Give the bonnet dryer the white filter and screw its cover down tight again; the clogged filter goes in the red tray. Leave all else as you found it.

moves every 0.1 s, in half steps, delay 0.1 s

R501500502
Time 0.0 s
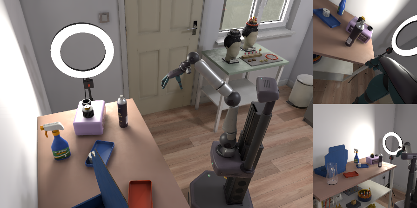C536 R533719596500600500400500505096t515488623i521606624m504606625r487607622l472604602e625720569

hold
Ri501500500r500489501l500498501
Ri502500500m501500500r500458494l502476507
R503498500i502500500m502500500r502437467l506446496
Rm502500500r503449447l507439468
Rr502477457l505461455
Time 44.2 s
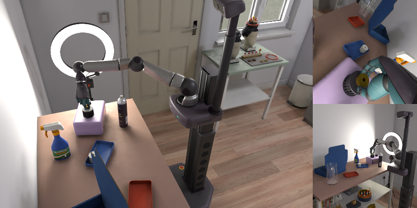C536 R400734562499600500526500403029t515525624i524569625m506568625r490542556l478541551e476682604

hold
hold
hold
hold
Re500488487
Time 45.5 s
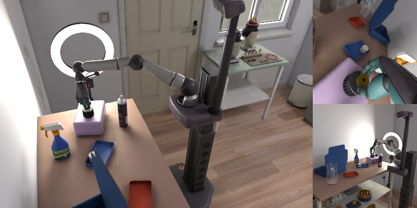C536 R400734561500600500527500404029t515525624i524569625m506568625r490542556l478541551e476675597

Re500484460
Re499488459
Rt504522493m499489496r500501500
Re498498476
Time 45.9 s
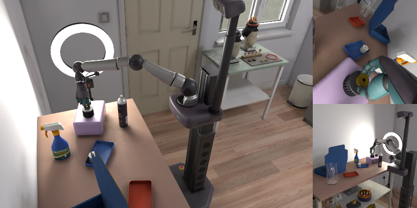C536 R400734561500600500527500404029t515525624i524569625m506568625r490542556l478541551e477672591

hold
R504498502500500500500
hold
hold
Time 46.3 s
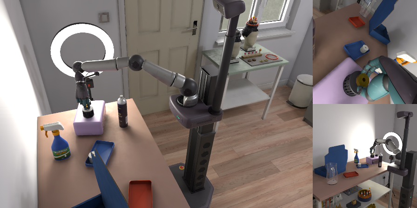C536 R400734561500600500527500404029t516525624i524569625m505568625r490543556l478541551e477672588

R504496502
R504484502
R504470505500504500500
R508462519500514500500
R514466538500528500500
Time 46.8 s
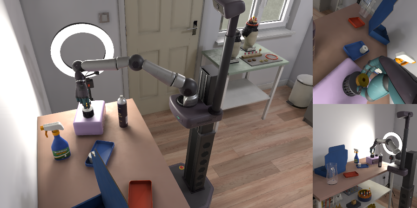C536 R400731562500600500526500403029t517525624i524569625m505568625r490543556l478541551e477671588

R524486574500546500500
R533506606500558500500
R541530631500566500500t501522494
R545550638500570500500
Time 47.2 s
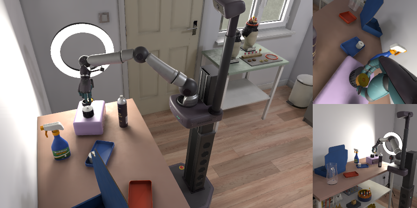C536 R403729573500600500503500400029t517525624i524569625m505568625r490543556l478541551e483661594

R540568624500568500500
R532580599501564502500
R522574563501550502500
R513562534501536502500t500523493
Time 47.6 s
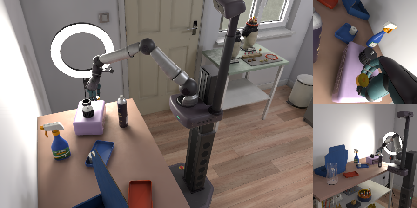C536 R409740592500600500467500406029t516524624i524569625m505567625r490543556l478541551e492652603

R509546513
R504532505
R504518502
hold
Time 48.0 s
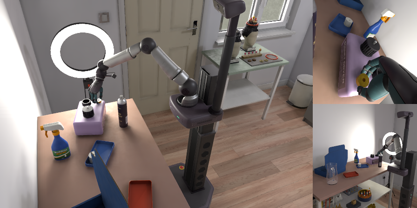C536 R410747595500600500456500410029t515524624i524569625m505568625r490543556l478541551e494652606

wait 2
Rt501512498i499494499m500495499
R503496500t501500500i500500501m500499500
R503494500t500498500i500502500m500502500
R503490500t500496500i500504500m500504500
R502474499t500490500i500511500m500511500r500499502l500499501
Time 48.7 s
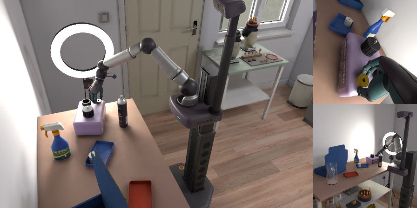C536 R410748595500600500456500410032t515522624i524570626m505569625r490543556l478541551e493652606

R502456499497504497500t500478500i500523500m500523500r500500504l501498505
R500448500491524487500t500473500i500527500m501528500r500499503l500499504e507484484
R498448501484546475500r500498506l500499503
R497450503474566464500r500498505l501499504
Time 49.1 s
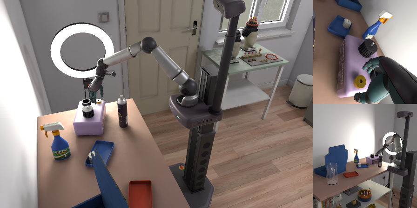C536 R410743595502600499454500411075t515502625i524593626m506591626r490542559l478540554e495650605

R495446504466576461500r500499505l501499504
R496440501460580463500r500500502l501500504
R496436495456580467500r500500502l500500502
R497438484451580471500
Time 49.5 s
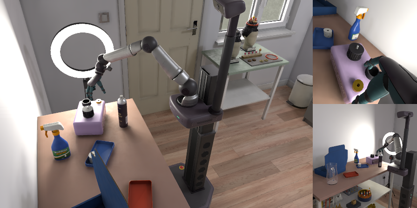C536 R409735594517596480425500434094t515492624i524601626m506601625r490540565l479539559e496648603

R495446473449582475500
R494462456448582482500
R492482441444582487500
R492500433444580496500
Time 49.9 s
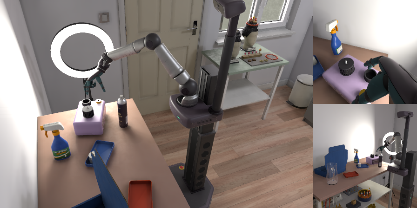C536 R408726590515584448404500473094t515492624i524601626m506601625r490540566l478539560e501643603

R494514431445578500500e532478507
R499522443453570503500
R502528456461558504500
R501532467476540502500
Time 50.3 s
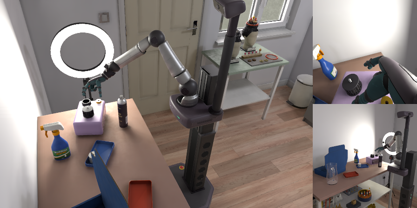C536 R405726578488565425401499514094t515492624i524601626m506601625r490540566l478539560e506639604

R499534472486522502500
R497526479
R498516486
hold
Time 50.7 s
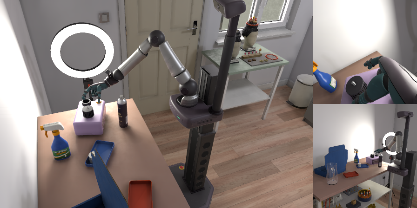C536 R404730573474556421405500531094t515492624i524601626m506601625r490540566l478539560e506641606

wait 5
R502498499
hold
hold
R501508492t500505500i500495500m500494500
R497518481
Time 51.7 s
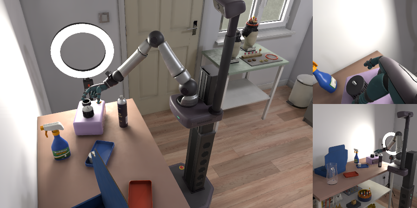C536 R404731573474556421405500531094t515492624i524601626m506601625r490540566l478539560e505641606

R494534468t500504500m500495500
R490546461t500504500i500497500m500497501
R489550457i500499500m500497500
R489548459t500511501i500495501m500494500r500500498l501501498
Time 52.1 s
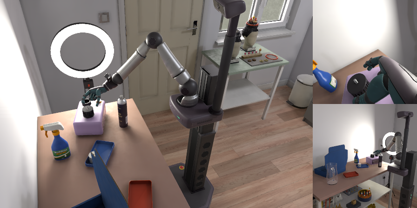C536 R403736569474556421405500531083t515498625i524596626m506595625r490540566l478539560e502644606

R491540465t500504500i500499500m500498500r500500499l501500500
R495530475t500511500i500494500m500495500r500500498l500500498
R498518486t500495499i500501499m500503500r500500501l500500501
hold
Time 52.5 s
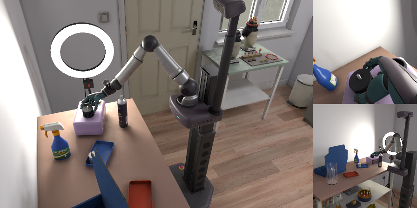C536 R401742563474556421405500531070t515506625i524592626m506590625r490540565l479539559e496648604

hold
R502498499
hold
hold
Rt500506500i500494500m500495500
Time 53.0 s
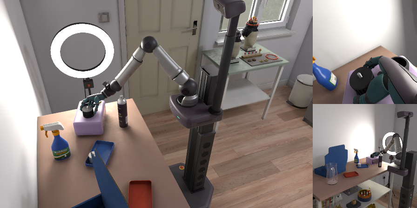C536 R400744562474556421405500531078t515500624i524593625m506593625r490540566l479539559e495649604

hold
R503498500500498500500t500506500i500494500m500495500
R503498500500496500500t500506500i500494500m500495500
Rt500505500i500494500m500495500
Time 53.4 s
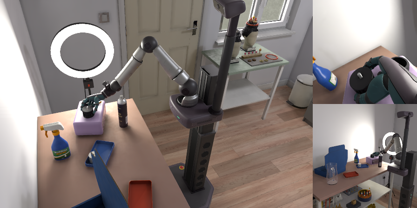C536 R400744562474556421405500531066t515506624i524587625m506588625r490540566l479539559e495649604

R503498500500494500500t500501500i500499500m500495500
Rt500508500i500497500m500498499
R503496500500494500500t501516499i499493500m500495499r500500497l500500497
R503488500t501523498i499490500m500491499l501500497
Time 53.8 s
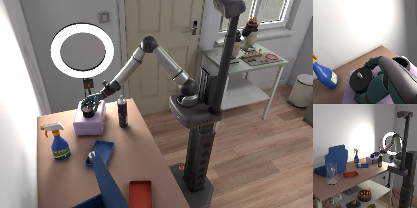C536 R400744562477556420404500529064t515507624i524585625m506586625r490540566l479539559e495649604

R503476500m500490499r500500497
R502458499t501522498i499488499m500489498r500500497l501501498
R502444499l501500498
R503434500r500500497l500500498
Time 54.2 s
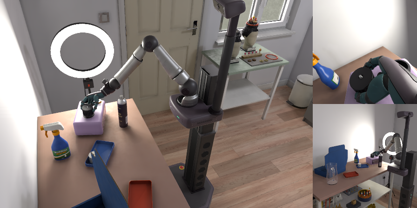C536 R400740562478556420404500527062t515509624i523585625m506586625r490540562l479540556e497648605

R503430500r500500497l500500498
R503434500
R503442500m500490499r500501497l500501498
R503460500
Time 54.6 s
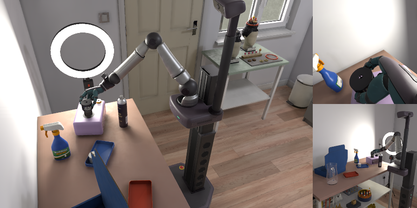C536 R400730562478556420404500527061t515509624i523584625m506585625r490540559l479540553e502643603

hold
Rr500501499l500501499
hold
hold
R513484512501504502500r499501499l500501499
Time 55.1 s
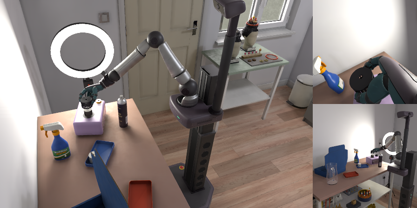C536 R400726562478556420404500527062t515509624i523584625m506586625r490542557l478541552e504640602

R529472528501508502500
R554466554501512502500
R576470577500514500500
R592480595500514500500
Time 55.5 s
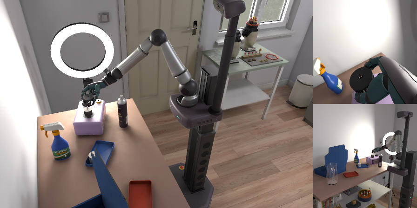C536 R405723567474556421405500531062t515509624i523584625m506586625r490542556l478542551e508637602

R600490604500514500500
R600508604500514500500
R597528601500514500500
R588558590500516500500
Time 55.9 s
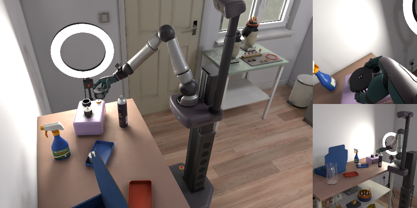C536 R419722583468556424408500539062t515509624i523584625m506586625r490542556l478542551e520631602

R579584580500516500500e493520548
R563608562500514500500
R550626549500514500500
R537636534500514500500
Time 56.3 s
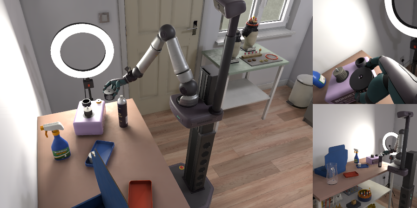C536 R431734595462556427411500546062t515509624i523584625m506586625r490542556l478542551e521632608

R526640525500514500500
R520640514500514500500
R515632508500514500500
R510612505500512500500
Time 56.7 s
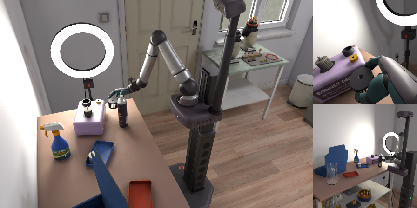C536 R434756599456556429415500552062t515509624i523584625m506586625r490542556l478542551e509644618

R507586502e452572530
R504558502e469552522
R504538499502502499500e482534516
R504520499e490520506
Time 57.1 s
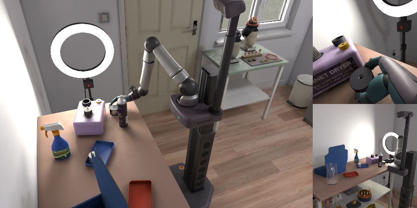C536 R435770600453556431417500556061t515509624i523584625m506586625r490542556l478542551e500657623

hold
hold
hold
R502502499
R502504499
